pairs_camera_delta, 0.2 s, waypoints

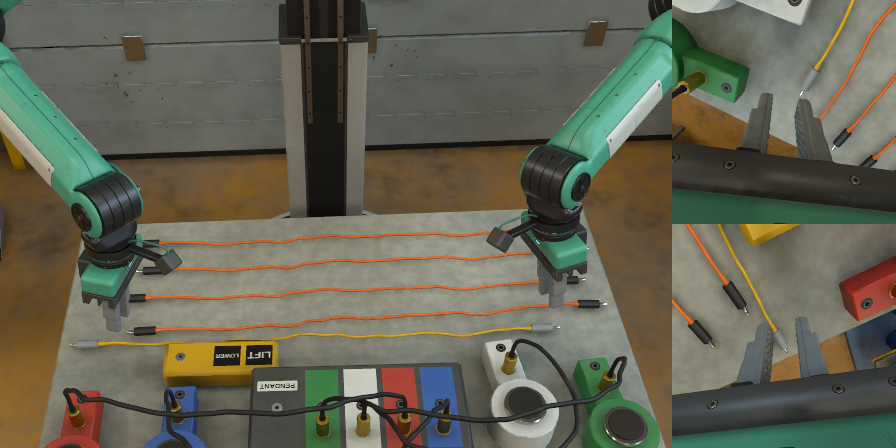R -321 135 1248, -9 77 63, -18 61 -77, 21. L 317 101 1252, 13 79 60, -28 -55 78, 21. Base. Camera 1108, 0 -68 -73

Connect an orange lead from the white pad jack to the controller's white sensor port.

R: position x=+10 y=-5 z=+16 rotation rx=+3.6 ry=-7.9 rz=+3.2 | L: position x=+29 y=-7 z=+23 rotation rx=+4.6 ry=+8.6 rz=-2.5 | base forward=+0 left=+0 turn_left=+0.0
